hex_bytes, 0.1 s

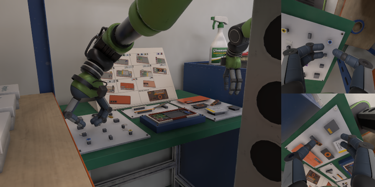R 375 184 844, 0 100 0, -5 0 -100, 65, tips 0 -42 146, 12 40 147, -12 40 147. L -150 221 543, -3 100 -3, -79 -4 -61, 19, tips 0 19 130, 12 -17 130, -12 -17 131. Base. Camera 271, 0 23 97, 100 2 0

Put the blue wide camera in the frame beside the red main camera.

8008008008008008007B680080080080080080080080080080180081A800800800D9C800800800800800800800800800800800800
